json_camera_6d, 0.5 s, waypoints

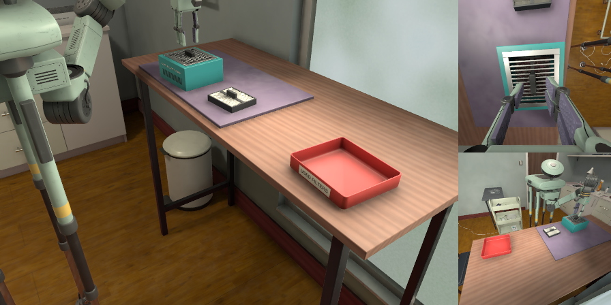R -136 -382 1253, 1 85 53, -83 30 -46, 40. Base. Camera 509, -1 -84 -54
{"arm": {"position": [-0.136, -0.382, 1.253], "rotation": [0.551, 0.436, -0.712, -0.834, 0.301, -0.461], "gripper": 0.040}, "base": [0.000, 0.000, 0.000]}

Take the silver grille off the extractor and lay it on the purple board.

{"arm": {"position": [-0.136, -0.385, 1.258], "rotation": [0.604, 0.416, -0.680, -0.797, 0.331, -0.505], "gripper": 0.040}, "base": [0.000, 0.000, 0.000]}
